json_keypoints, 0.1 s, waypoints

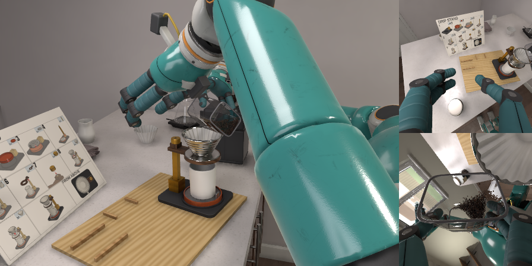R 452 -68 313, -26 83 -50, -45 -56 -70, 80, tips 0 -51 145, 12 47 146, -12 46 147. L 422 283 424, 70 -25 -67, -35 -94 -2, 35, tips 0 27 145, 12 -26 147, -12 -26 146. Base. Camera 133 716 579, 40 -85 -35, -91 -42 -1
{"right": {"points": [482.7, -167.2, 372.9, 473.9, -39.8, 348.2, 429.3, -95.9, 278.2], "thumb": [0.0, -50.8, 145.3], "index": [11.5, 46.7, 146.2], "middle": [-11.5, 46.3, 146.6]}, "left": {"points": [337.8, 312.5, 505.2, 411.9, 257.1, 423.9, 431.1, 309.1, 424.8], "thumb": [0.0, 26.7, 145.5], "index": [11.5, -25.8, 146.5], "middle": [-11.5, -25.8, 146.4]}, "base": [0.0, 0.0, 0.000]}

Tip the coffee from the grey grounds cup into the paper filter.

{"right": {"points": [506.9, -184.2, 358.8, 491.2, -58.2, 349.1, 441.6, -97.6, 292.1], "thumb": [0.0, -25.8, 142.9], "index": [11.5, 25.7, 144.3], "middle": [-11.5, 27.3, 144.7]}, "left": {"points": [338.3, 313.3, 505.4, 411.9, 257.4, 424.0, 431.5, 309.4, 425.1], "thumb": [0.0, 26.7, 145.3], "index": [11.5, -26.3, 146.8], "middle": [-11.5, -25.0, 146.3]}, "base": [0.0, -0.3, 0.000]}
